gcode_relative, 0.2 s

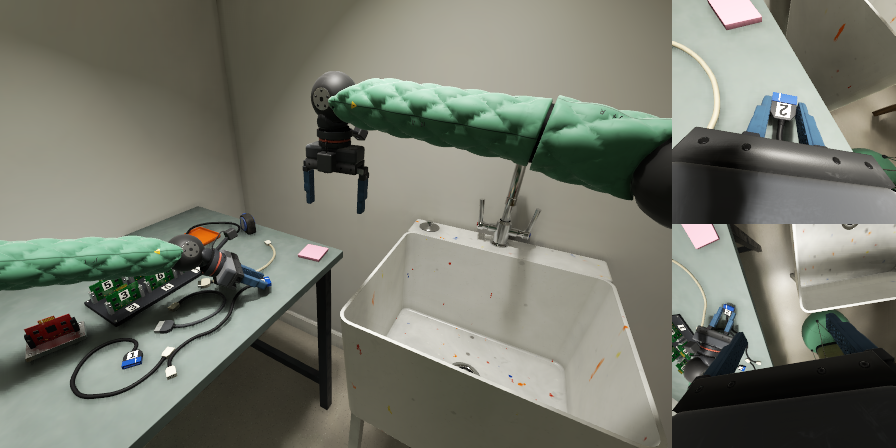R 695 335 300, 0 0 -100, 0 -100 0, 110. L 670 551 37, 61 -50 -62, -62 -78 2, 34. Head 27 26. Camera 144 51 557, 80 41 -45, 45 -89 0

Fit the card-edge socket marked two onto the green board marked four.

T1 G91 G1 X-0.7 Y0.1 Z0.5
T2 G91 G1 X-7.6 Y1.1 Z40.6 A-2.7 B6.4 C5.7 S24.4
